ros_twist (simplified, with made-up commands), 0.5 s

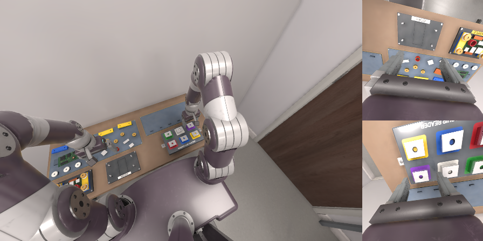R 360 -262 72, 0 0 -100, 0 100 0, 70. L 333 219 164, 0 0 -100, 0 100 0, 94. Base. Camera 6 -31 744, 49 -24 -84, -43 -90 0

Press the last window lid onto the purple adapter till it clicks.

right_twist: {linear: {x: -0.010, y: 0.050, z: 0.117}, angular: {x: 0.00, y: 0.00, z: 0.00}}
right_gripper: {position: 0.070}
left_twist: {linear: {x: -0.001, y: 0.001, z: 0.000}, angular: {x: 0.00, y: 0.00, z: 0.00}}
left_gripper: {position: 0.094}
cmd_vel: {linear: {x: 0.000, y: 0.000}, angular: {z: 0.000}}
